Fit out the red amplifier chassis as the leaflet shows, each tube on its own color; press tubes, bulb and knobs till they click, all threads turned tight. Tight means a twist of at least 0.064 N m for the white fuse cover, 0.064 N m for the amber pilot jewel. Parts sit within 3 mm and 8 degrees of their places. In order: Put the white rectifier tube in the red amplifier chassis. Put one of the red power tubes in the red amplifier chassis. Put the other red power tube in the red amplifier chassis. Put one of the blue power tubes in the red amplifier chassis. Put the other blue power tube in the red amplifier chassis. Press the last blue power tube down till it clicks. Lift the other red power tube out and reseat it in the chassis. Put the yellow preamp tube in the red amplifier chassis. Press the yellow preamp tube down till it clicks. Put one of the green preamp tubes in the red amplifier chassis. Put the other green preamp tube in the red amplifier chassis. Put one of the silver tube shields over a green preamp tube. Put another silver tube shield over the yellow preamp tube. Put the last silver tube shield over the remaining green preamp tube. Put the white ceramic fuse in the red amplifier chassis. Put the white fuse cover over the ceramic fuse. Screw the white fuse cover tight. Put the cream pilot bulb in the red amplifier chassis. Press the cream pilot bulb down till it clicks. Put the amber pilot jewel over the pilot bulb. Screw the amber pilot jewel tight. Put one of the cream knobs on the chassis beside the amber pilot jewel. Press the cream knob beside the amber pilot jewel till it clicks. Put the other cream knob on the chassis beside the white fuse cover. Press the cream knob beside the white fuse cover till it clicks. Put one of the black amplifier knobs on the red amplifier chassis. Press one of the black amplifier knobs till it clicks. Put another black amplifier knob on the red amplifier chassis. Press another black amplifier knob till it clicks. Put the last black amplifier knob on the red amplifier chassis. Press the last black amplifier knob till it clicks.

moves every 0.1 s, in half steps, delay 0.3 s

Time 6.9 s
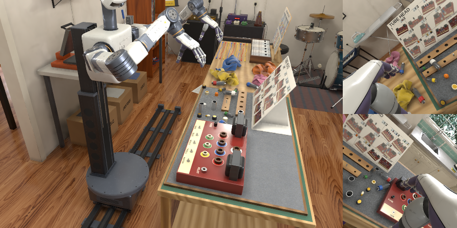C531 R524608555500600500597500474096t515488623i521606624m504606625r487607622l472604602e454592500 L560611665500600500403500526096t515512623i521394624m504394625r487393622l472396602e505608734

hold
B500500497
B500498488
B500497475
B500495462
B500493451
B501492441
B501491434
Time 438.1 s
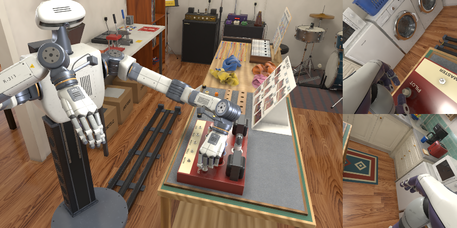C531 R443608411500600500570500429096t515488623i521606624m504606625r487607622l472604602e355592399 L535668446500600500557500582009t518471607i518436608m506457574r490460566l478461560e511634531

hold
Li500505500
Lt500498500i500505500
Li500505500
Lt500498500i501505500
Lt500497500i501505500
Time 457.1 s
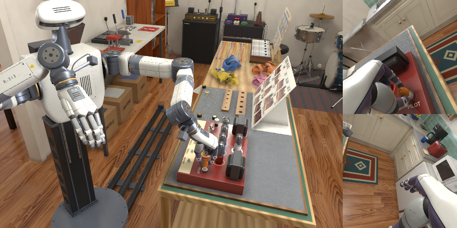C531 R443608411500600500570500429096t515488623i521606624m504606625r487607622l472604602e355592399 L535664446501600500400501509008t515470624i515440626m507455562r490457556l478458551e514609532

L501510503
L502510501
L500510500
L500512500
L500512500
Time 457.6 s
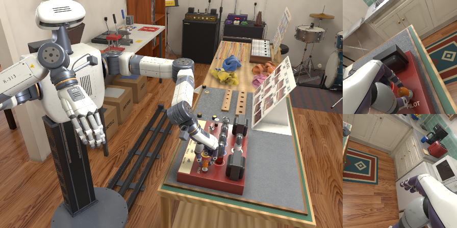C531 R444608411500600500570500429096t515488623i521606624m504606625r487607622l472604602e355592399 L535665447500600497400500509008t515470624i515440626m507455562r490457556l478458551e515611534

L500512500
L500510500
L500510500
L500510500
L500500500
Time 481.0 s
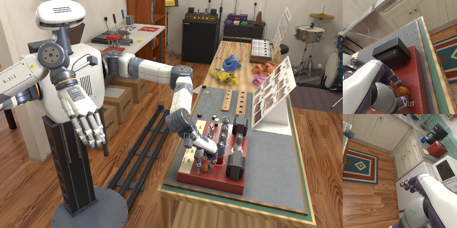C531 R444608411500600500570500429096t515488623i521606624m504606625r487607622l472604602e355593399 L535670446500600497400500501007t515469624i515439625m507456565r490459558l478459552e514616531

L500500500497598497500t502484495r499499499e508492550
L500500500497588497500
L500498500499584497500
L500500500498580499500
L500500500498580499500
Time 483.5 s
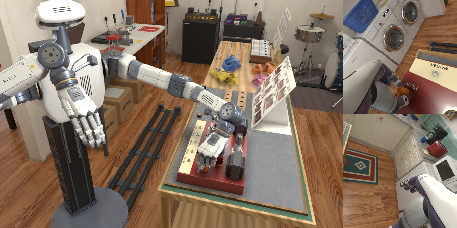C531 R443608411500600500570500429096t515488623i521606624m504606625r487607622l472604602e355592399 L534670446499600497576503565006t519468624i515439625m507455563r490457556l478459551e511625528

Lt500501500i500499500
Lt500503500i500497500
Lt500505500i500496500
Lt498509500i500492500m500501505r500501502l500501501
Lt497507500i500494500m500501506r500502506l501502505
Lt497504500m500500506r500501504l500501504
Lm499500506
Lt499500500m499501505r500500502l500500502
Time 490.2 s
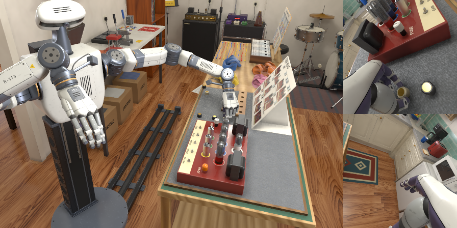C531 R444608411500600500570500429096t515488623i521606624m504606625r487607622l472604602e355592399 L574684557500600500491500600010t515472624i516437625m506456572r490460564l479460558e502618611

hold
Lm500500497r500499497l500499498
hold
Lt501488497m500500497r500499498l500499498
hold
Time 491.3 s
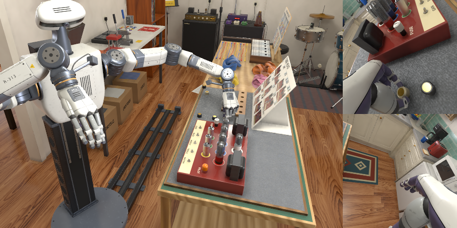C531 R444608411500600500570500429096t515488623i521606624m504606625r487607622l472604602e355592399 L574684557500600500491500600010t515472624i515437625m506456563r490458557l478458551e502618611

L474410455500484500500
L465414437499480502500
L459426424499478502500
L454438414500478500500
L451448410500478500500
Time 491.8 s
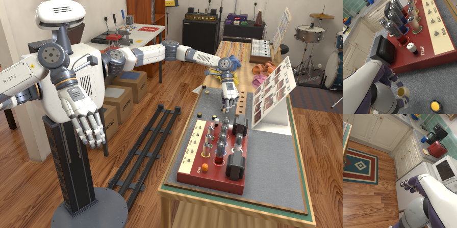C531 R443608411500600500570500429096t515488623i521606624m504606625r487607622l472604602e355592399 L570666551501600500483500598011t515472624i515437625m506455562r490458556l478458551e500613615

L448458407499478502500
L448466403499478502500
Re500500500 L446472400500478500500e524506468
L444478400500476500500e531504460
L444482400500476500500
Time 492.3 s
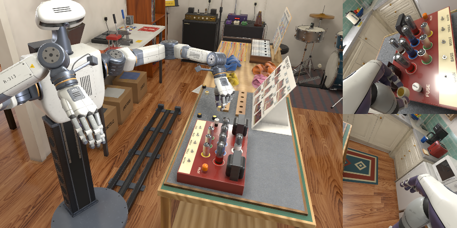C531 R443608411500600500570500429096t515488623i521606624m504606625r487607622l472604602e355592399 L558652529500600500464500593011t515472624i515437625m506455562r490458556l478458551e500612615

L444492400499476502500
L445496398497476501500
L446500400498478499500
L444504400500478500500
L444512400500476500500
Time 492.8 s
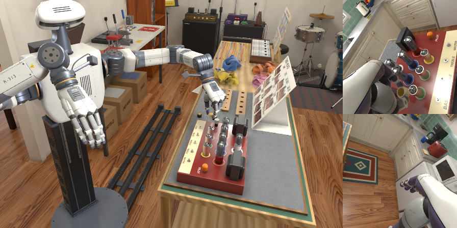C531 R443608411500600500570500429096t515488623i521606624m504606625r487607622l472604602e355592399 L543648501500600500444500583011t515472624i515437625m506455562r490458556l478458551e509616600

L444518400500476500500
L446526400500476500500e523514387
L448536403500474500500
L454546416500476500500
L460558433500478500500
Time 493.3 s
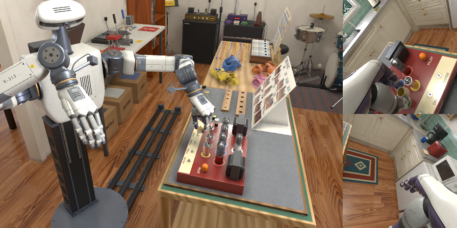C531 R443608411500600500570500429096t515488623i521606624m504606625r487607622l472604602e355592399 L530650478500600500430500572011t515472624i515437625m506455562r490458556l478458551e516620580

L476560455500484500500
L487554478500492500500
L498538495500496500500
hold
hold
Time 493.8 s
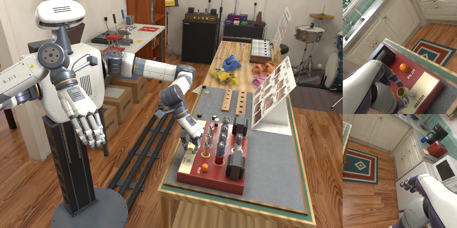C531 R443608411500600500570500429096t515488623i521606624m504606625r487607622l472604602e355592399 L521663461500600500419500558011t515472624i515437625m506455562r490458556l478458551e518626557

hold
hold
L500500500
L500502500
L500504500503500503500
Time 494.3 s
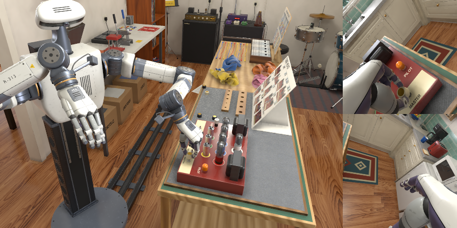C531 R443608411500600500570500429096t515488623i521606624m504606625r487607622l472604602e355592399 L521667460500600500418500557011t515472624i515437625m506455562r490458556l478458551e517628556

L501508498
L501510498
L500512500
L500510500
L500510500
L500514500
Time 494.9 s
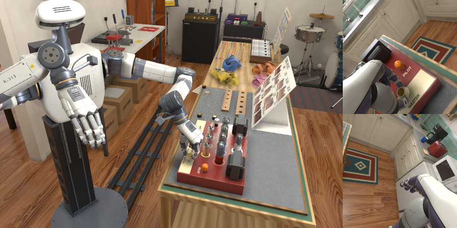C531 R443608411500600500570500429096t515488623i521606624m504606625r487607622l472604602e355592399 L521668460498600501418498557011t515472624i515437625m506455562r490458556l478458551e517629556

L500514500
L500512500
L500508500
L500500500
hold
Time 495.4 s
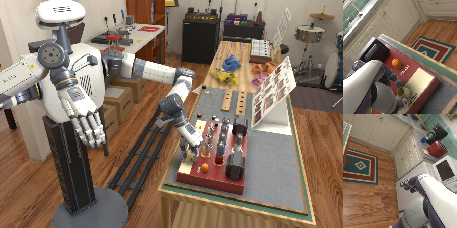C531 R443608411500600500570500429096t515488623i521606624m504606625r487607622l472604602e355592399 L521671460498600501418498557011t515472624i515437625m506455562r490458556l478458551e517630556

hold
hold
hold
hold
L502500501t500492498i501507499r500499499
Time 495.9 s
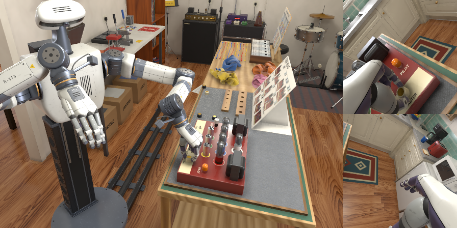C531 R444608411500600500570500429096t515488623i521606624m504606625r487607622l472604602e355592399 L521671460498600501418498557011t515471624i515437625m506455562r490458556l478458551e517630556

Lt500498500i500502500r500499500
Lt500501500i500499500r500501500
Lt500503500i500497500r500501500
Lt500503500
hold
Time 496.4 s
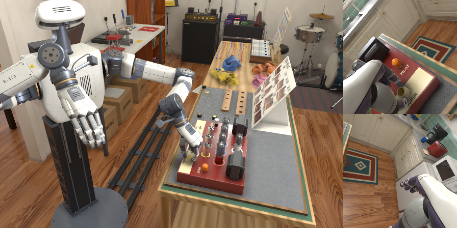C531 R443608411500600500570500429096t515488623i521606624m504606625r487607622l472604602e355592399 L521671460498600501418498557012t515473625i515435625m506455562r490458556l478458551e517630556

Li500499500m500500502r500500502l500501501
Li500498500m500501506r500500504l500500503
Lm500502507r499499505l500501504
Lm500500505r500501505l501503504
Lm500500503r500500503l501502504
Lm500500502r500500502l501501503
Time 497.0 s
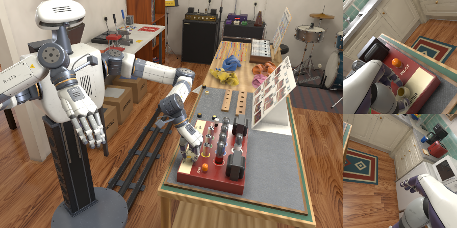C531 R443608411500600500570500429096t515488623i521606624m504606625r487607622l472604602e355592399 L521671460498600501418498557016t515475624i515432626m506456565r490458558l478459552e517630556

Lm500500502r500500502
Lm500500502l500500502
L500496500m500500502
L500488500m500500502r500501501
L500478500m500500502
L500476500499500497500r500501501
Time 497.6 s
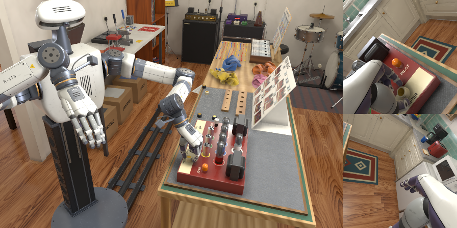C531 R443608411500600500570500429096t515488623i521606624m504606625r487607622l472604602e355592399 L521671460498600501418498557017t515476624i515431626m507457572r490459564l479461559e517630556

L499480502497500497500m500499501
hold
hold
hold
Lt500498500i500502500
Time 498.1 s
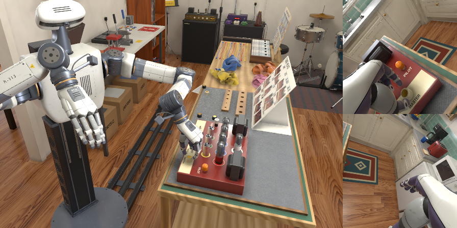C531 R443608411500600500570500429096t515488623i521606624m504606625r487607622l472604602e355592399 L521667460500600500418499557017t515476624i515431626m507457574r490460566l478461560e517629556

Lt500495500i500506500
Lt500495500
Lt500495500i500506500
Lt500496500i501506500
Lt500496500i501506500
Lt500495500i501506500
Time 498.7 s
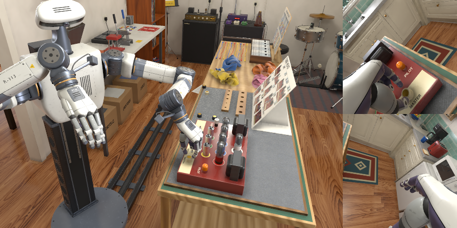C531 R443608411500600500570500429096t515488623i521606624m504606625r487607622l472604602e355592399 L521666461500600500418500557011t515472625i515436626m507456574r490460566l478461560e517628556

Lt500495500i501506500
Lt500495500i501506500
Lt499495500i500505499
Lt500495500
hold
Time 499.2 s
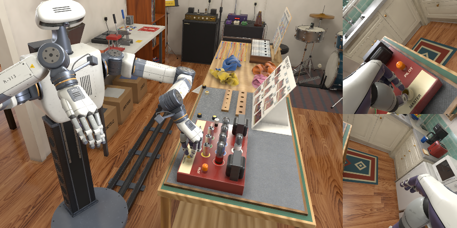C531 R443608411500600500570500429096t515488623i521606624m504606625r487607622l472604602e355592399 L521666461500600500418500557000t515464625i517445626m507456574r490460566l478461560e517628556

L501502498t501494498i501507498m500500499
L501506498t500496498i501506498m500500497r500500497l501500497
L500510500t500496498
L500512500m500500497r500500497
L500514500m500500497r500499498l500499498
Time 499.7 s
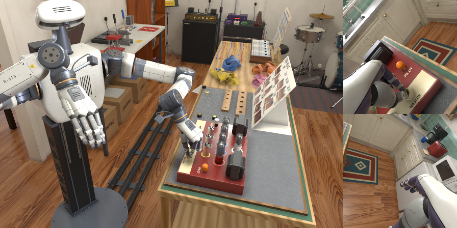C531 R443608411500600500570500429096t515488623i521606624m504606625r487607622l472604602e355592399 L521666461500600500418500557000t515460625i516448626m507456574r490460566l478461560e517629556

L500518500t501488496i502512496
L502522501t502480493i503519492m500500497r500499498l500499498
L502526501t503479492i504520491m500500497r500500497l500500498
L504530501t502481493i503516493m500500497l500499498
L504534501t502484495i502513495m500500497r499499498l500499498
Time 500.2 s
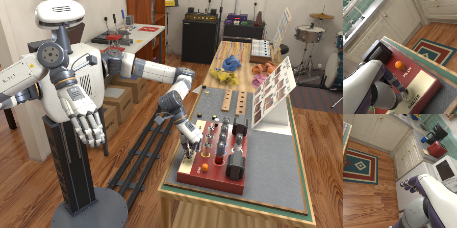C531 R443608411500600500570500429096t515488623i521606624m504606625r487607622l472604602e355592399 L520667460500600499418500557000t515460624i517450625m507456569r490459562l479460556e517629556

L505538504504500499500t503484494
L506544502t502487496i500510496
L508548501t501496499i494499500m500500503r500500501l500501502
L512552502t502495499i495501499m500500505r500501503l501501503
L510508495499500502500t504496499i498501499m500500505r500501504l501501503
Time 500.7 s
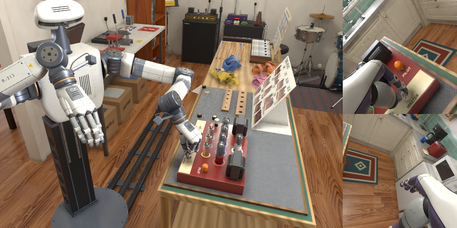C531 R442607412500600500570500429096t515488623i521606624m504606625r487607622l472604602e355592399 L520668460500600499418501558000t514459624i523454624m507456565r490458558l478459553e517630556

Lt507479492i503518491m500500502r500500502
L510508497500500500500m500500497r500499498l500499498
L503510503m500500497l500500498
Li503516492m500500497r500499497l500500498
Lm500500497r500499497l500499498
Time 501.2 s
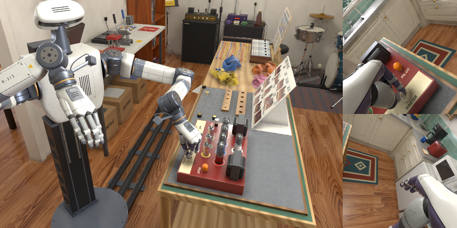C531 R443608411500600500570500429096t515488623i521606624m504606625r487607622l472604602e355593399 L520667459500600498419501558000t510458624i517452624m507456570r490459562l479460556e517630556

Lt508482493l500500498
L506496506t508486495i502512495m500500499r500500499l500500499
L506476513t506502499i500496500m500500504r500502503l501502502
L510460538500502500500t506518501i499479502m500500506r500502507l501501506
L516458569t505522501i498474502m500500506r500502507l500501504
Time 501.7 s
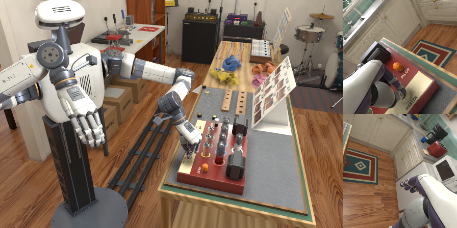C531 R443608411500600500570500429096t515488623i521606624m504606625r487607622l472604602e355592399 L520668459500600498419501558000t509456623i517453624m507456564r490458557l478459552e517630556

L521468597500504500500i498481501m499500506r500500504l500500502
L523478608r500500502l500500502e491472614
L525486609502504501500m500500502r500500502
L525490609m500500501
L524492611500504500500i499501500l500500501
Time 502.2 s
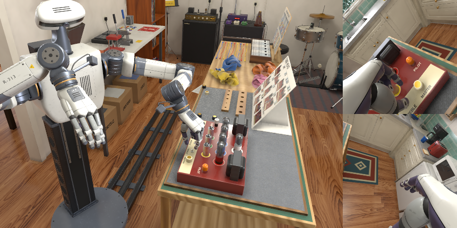C531 R443608411500600500570500429096t515488623i521606624m504606625r487607622l472604602e355592399 L523660471501600499419501559019t514476624i516429626m506456572r490460564l478461557e517626568

L522492610t500499500
L524494611500502500500
L525496609502502501500t501499500
L525500609502504501500
L525500609
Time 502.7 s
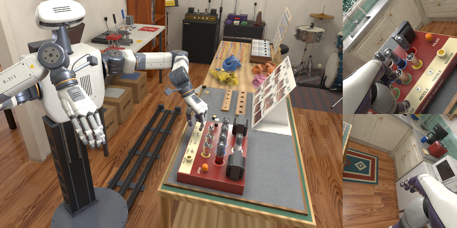C531 R443608411500600500570500429096t515488623i521606624m504606625r487607622l472604602e355592399 L529657499501600499421501562022t514479624i515428626m506456574r490460566l478461559e510619598

L524500611499502502500
L524500611499502502500
L525504609500502500500e418460562
L525506609500502500500e422470551
L524506611500502500500e425474543
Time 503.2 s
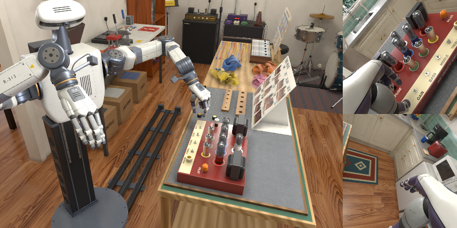C531 R443608411500600500570500429096t515488623i521606624m504606625r487607622l472604602e355592399 L535657527500600499423501563021t515478624i515428626m506456574r490460566l478461559e492607623

L524506611500504500500
L524508611
R500502500 L525508609
L525510609502502501500
L525512609502504501500e462512516
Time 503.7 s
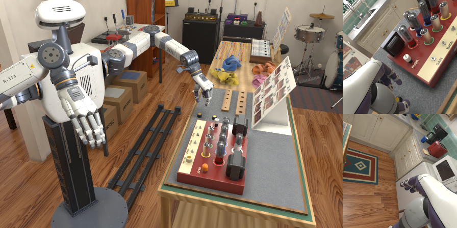C531 R444608411500600500570500429096t515488623i521606624m504606625r487607622l472604602e355592399 L542658555500600499424501565021t515478624i515428626m506456574r490460566l478461559e473599635

L525514609
L524516611500504500500
L525518609
L525520609
L524522606502502501500
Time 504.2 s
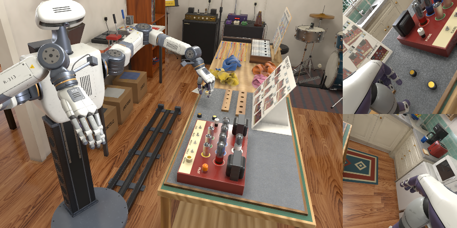C531 R443608411500600500570500429096t515488623i521606624m504606625r487607622l472604602e355593399 L548661582500600499426501567021t515478624i515428626m506456574r490460566l478461559e461599640

L524524606503504499500
L524530604501504498500
L524536604500504500500
L521542595
L520546581502502501500
